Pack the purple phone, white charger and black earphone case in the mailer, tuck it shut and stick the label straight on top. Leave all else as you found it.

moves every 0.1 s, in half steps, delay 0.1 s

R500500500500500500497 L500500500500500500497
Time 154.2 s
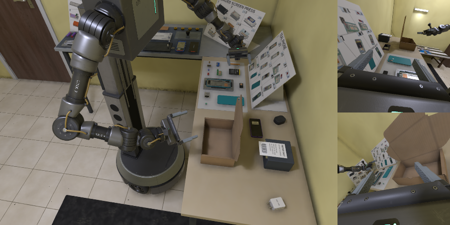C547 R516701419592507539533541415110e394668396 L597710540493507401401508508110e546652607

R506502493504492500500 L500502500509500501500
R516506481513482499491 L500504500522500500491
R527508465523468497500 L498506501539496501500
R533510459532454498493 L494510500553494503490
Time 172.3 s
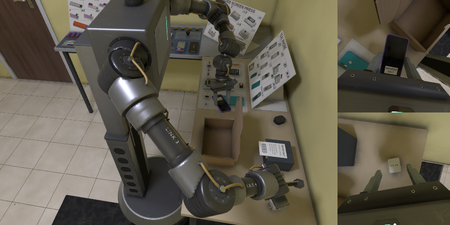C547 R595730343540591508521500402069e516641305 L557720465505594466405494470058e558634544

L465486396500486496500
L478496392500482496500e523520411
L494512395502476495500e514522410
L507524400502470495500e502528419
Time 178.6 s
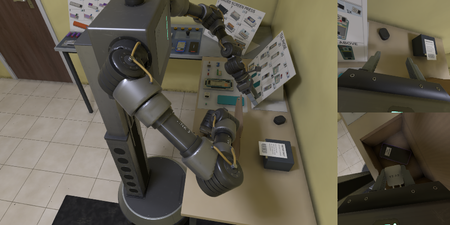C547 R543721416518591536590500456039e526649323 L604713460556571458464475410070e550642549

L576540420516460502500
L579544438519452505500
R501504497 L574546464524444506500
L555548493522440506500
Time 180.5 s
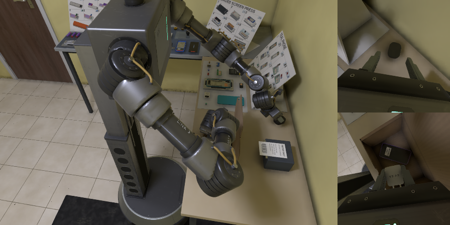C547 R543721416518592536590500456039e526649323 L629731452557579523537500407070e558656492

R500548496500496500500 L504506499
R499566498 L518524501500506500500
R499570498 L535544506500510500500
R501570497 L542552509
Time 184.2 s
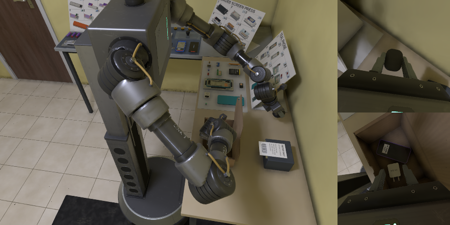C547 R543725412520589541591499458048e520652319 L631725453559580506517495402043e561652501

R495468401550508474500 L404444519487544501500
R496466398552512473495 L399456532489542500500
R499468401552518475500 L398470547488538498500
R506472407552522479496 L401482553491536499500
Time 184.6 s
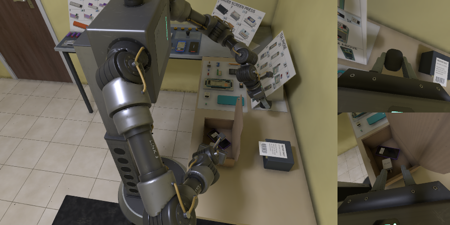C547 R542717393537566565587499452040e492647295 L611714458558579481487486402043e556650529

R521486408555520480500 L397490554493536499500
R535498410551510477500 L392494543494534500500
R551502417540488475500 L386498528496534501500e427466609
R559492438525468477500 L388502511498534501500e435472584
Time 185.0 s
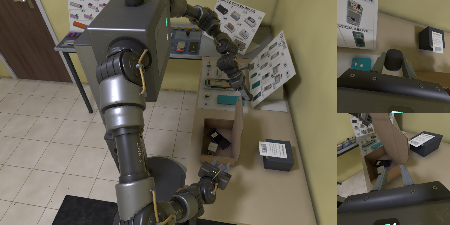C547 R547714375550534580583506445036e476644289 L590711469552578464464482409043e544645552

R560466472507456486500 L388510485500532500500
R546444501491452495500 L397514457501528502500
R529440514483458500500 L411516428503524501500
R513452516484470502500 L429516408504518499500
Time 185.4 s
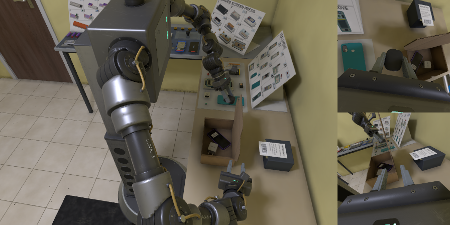C547 R558705371526528592596500472036e489641290 L568713465543578454445482418043e536646560

R505474507490484502500 L444516393507514497500
R499494498496494501500 L459516387507508495500
L473516384507506495500e510548423
R501504497 L479516383509504494500e511542416
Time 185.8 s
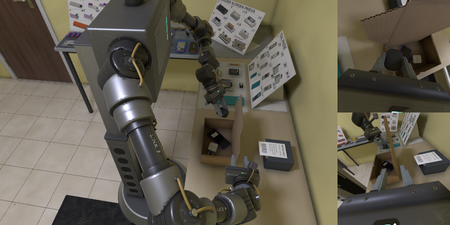C547 R559700373517534592598500482036e496634289 L557716443540579453438486423043e538659543

L489516386508502493500
L493516386508500493500
L497514385508500493500
L498512389508500493500
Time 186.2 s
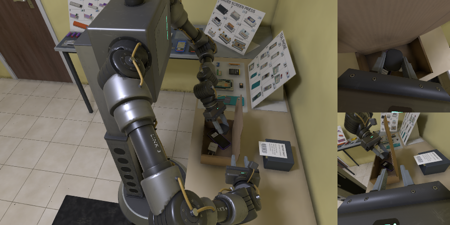C547 R559700373516534592598500482036e497634289 L555719420544579457436494423043e541669518

L498512404506500493500
L500510429504500494500
L498506464
hold
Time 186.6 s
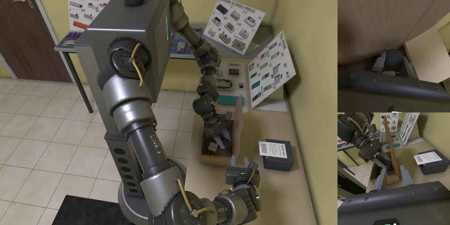C547 R559700372517534593598500482036e497634289 L554721402547579460436500423043e542671497

hold
hold
L500502496
hold
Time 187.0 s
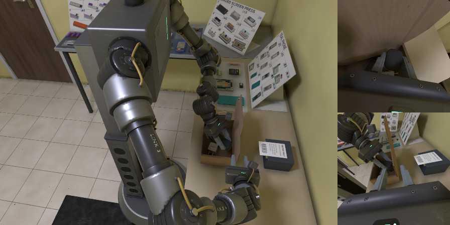C547 R559700373517534592598500482036e497634289 L554721402547579460436500423043e542671496

R501504497
hold
R502504499
hold
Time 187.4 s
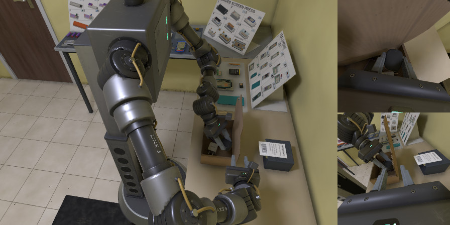C547 R559700373517534593598500482036e497634289 L554721402547579460436500423043e542671495

hold
L501506497
L501524497
L501544497
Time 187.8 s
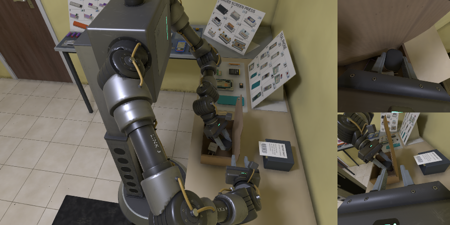C547 R559700373517534593598500482036e497634289 L554722402547579460436500423043e542671495

L503562497
L501570497
L502568499
L499562498
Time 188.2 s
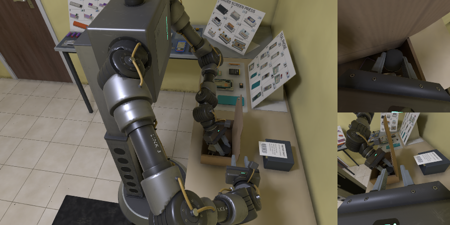C547 R559700373517534592598500482036e497634289 L555734402547579460436500423043e544670493

L499548498
L499532498500500500512
hold
hold
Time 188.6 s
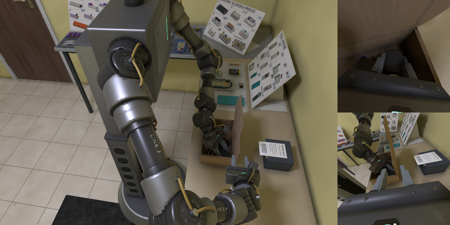C547 R559700373517534592598500482036e497634289 L555742402547579460436500423043e542670490

L501504497
L501504497
hold
hold
L499476498
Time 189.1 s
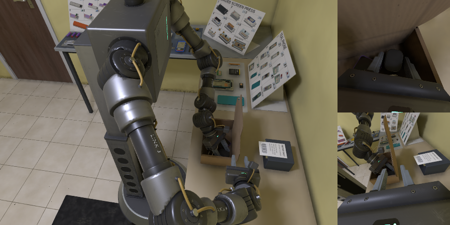C547 R559700373517534593598500482036e497634289 L555742402547579460436500423055e542670490

L499448498e517490547
L500422504500502500500e519488559
L497414519498504501497e518486577
L494426545488518503500e529470620
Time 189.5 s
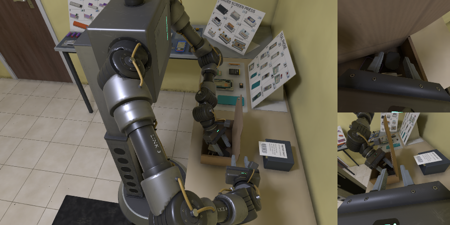C547 R559700373517534593598500482036e497634289 L554730403547579459435499424055e544670494

L488452572479530506497
L487464591474536506500
L489466597474538504497
L491468596473538502500
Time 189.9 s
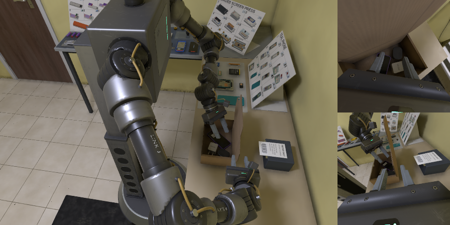C547 R559700373517534593598500482036e497634289 L552719419534573440421487439047e549663517

L493466595471538499496
L500464597472538494500
L508466596475536491494
R501504497 L519468596478534487500
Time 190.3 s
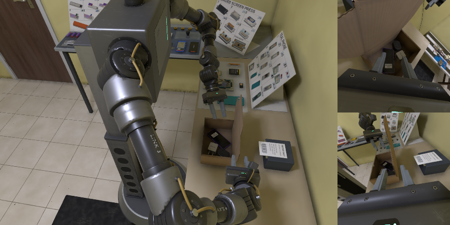C547 R559700373517534593598500482036e497634289 L551712439517559421408480466038e546649546

L531468593481534486500
L545470585485534484500
L561472572488534486500
L574474546487536488500e520448511
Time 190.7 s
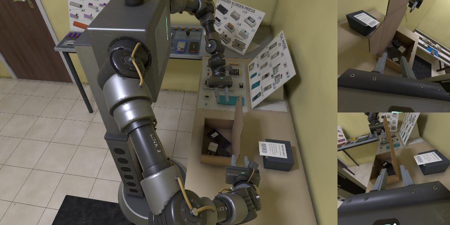C547 R559700373517534593598500482036e497634289 L559705458503547412401488491037e541635563

Re517496504 L581474519485536489500
L565480485482530488500
L542488464482522488500
L518496469488512492500
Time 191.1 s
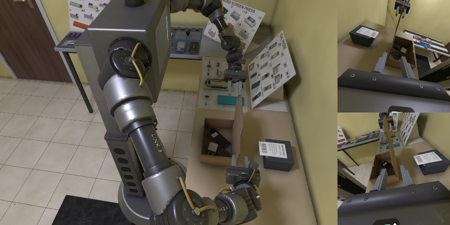C547 R559700373516534593598500482036e497633289 L573700461486537408401497514037e548628560

L503498486
hold
hold
hold
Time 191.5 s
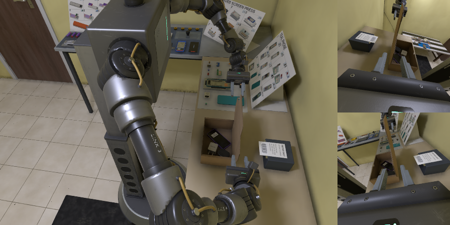C547 R559700373517534593598500482036e497633289 L574700459483534408402500518037e551630556

R503504497 L502502495
R507504495 L506502493 B498500500
R511504496 L509502494 B495500500
R514502497 L513500495 B493500500
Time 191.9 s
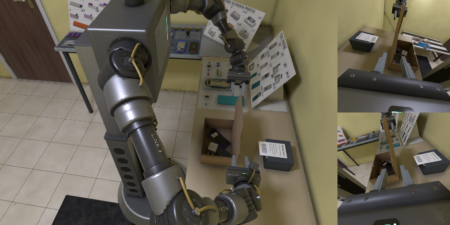C547 R559700373516534593598500482036e497633289 L575700458483534408402500518037e551630555

R516502496 L516500496 B491500500
R521502494 L521500494 B489500500
R527504493 L525502492 B487500500
R529504493 L527502491 B486500500
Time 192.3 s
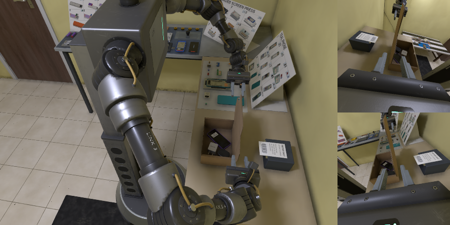C547 R559700373516534593598500482036e496634291 L575700459483534408402500518037e549630554

R531504492 L529502491 B485500500
R531502492 L529500493 B485500501
R531502492 L531500492 B484500501
R529504493 L529502493 B485500500
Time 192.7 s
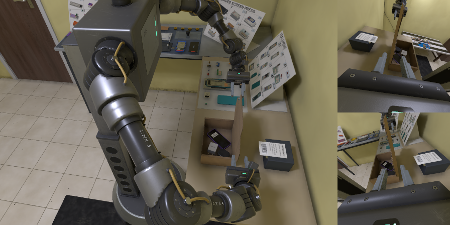C547 R559700373516534593598500482036e494634295 L574700459484534408402500518037e545631552

R530504494 L527502491 B486500500
R527504493 L525502492 B488500500
R526504494 L523502493 B489500500
R521506494 L519502494 B491500500
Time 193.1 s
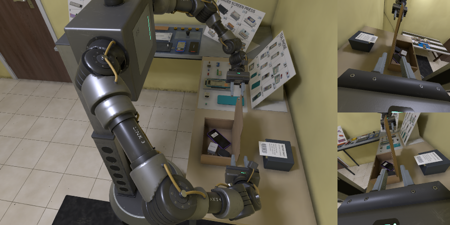C547 R559700373516534593598500483036e492634299 L574700459484534408402500518037e541631549

R517504493 L515502494 B492500500
R511504496 L509502494 B495500500
hold
L501502497
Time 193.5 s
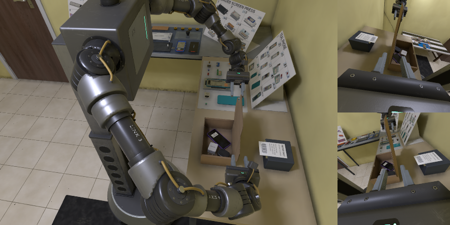C547 R559700373516534593598500483036e492634301 L574700459484534408402500517037e539631547

hold
hold
hold
R498502501 L496500495
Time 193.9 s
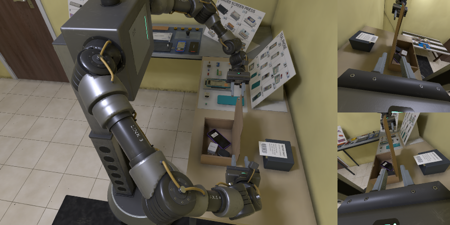C547 R559700373516534593598500482036e492634301 L575700459484534408402500517037e539631547

R502508516 L494506479
R507514534500502500500 L493512460500502500500
R509520544 L493518449
R510518541500500500464 L491518452500500500463
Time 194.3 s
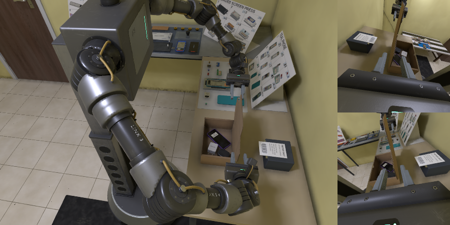C547 R559701378517534592598500482036e492636302 L574701454483534408402500518037e540632545

R506514526 L494512468
hold
hold
hold
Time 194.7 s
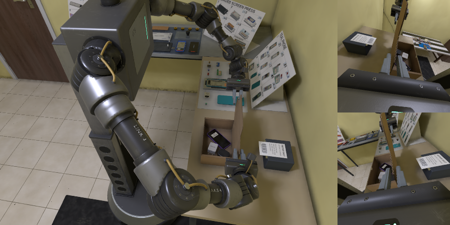C547 R560703383517534592598500482008e494638305 L573703449483534408402500518009e541635541

hold
R501504497500502500500 L499502498500498500500
R497504499500514500500 L495502498500488500500
R494504500500526500500 L492502497500474500500
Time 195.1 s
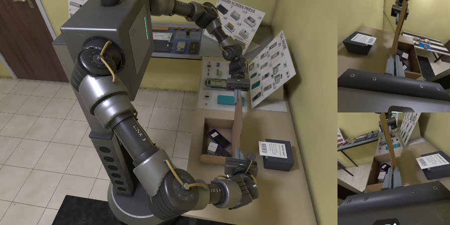C547 R561703383518534592598500481002e494638305 L573703449484534407401500517002e541635541

R488504503502540499500 L486502497500460500500
R487504505502550499500 L483502496500450500500
R488504507502556499500 L484502493498444501500
R488504509503558501500 L486502491498442501500
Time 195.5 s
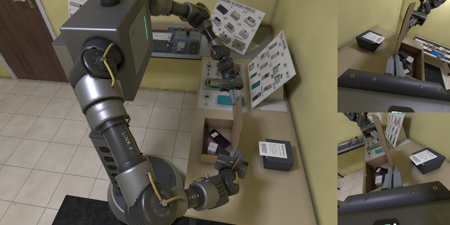C547 R558703383545535582588499453002e481642299 L570703449512535407401501487002e533639551

R488504509503560501500 L485502489498442501500
R491504510502558499500 L486502486498442501500
R492502512502558499500 L488502486498442501500
R494502511504558499500 L487502484497442499500
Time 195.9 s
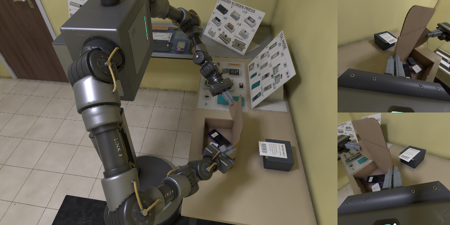C547 R556703385575535557561499421002e467651299 L568703448549535420415501448002e521649555

R494502513504558499500 L489502483497442499500e445576464
R496504510504550499519 L490502485497450499519
R499504503503512501500 L496502491498488501500
R504504494502470499537 L506502498500530500538
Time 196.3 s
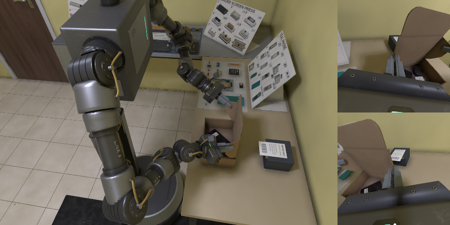C547 R554703388590534526528500404012e460666311 L565703446575534443439500421010e511666545

R511502485502450499500 L513502506500550500500
R510506487503448501527 L510506504501552502529
R510506492500450500500 L509506501501550502500
R509506501500450500513 L508504493498550501513
